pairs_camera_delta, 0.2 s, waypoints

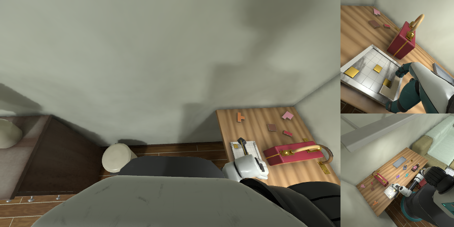R 390 272 661, 0 50 87, 100 -4 2, 76, tips 15 1 124, 24 92 125, 6 92 125, -10 41 63, -22 39 59. Base. Camera 1544, 0 -50 -86

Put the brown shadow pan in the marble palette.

position x=+1 y=-7 z=-11 grip=-1 thumb thumb_x=+0 thumb_y=+0 thumb_z=+0 index index_x=+0 index_y=+0 index_z=+0 middle middle_x=+0 middle_y=+0 middle_z=+0 ring ring_x=-1 ring_y=+0 ring_z=+1 little little_x=+0 little_y=+0 little_z=+1
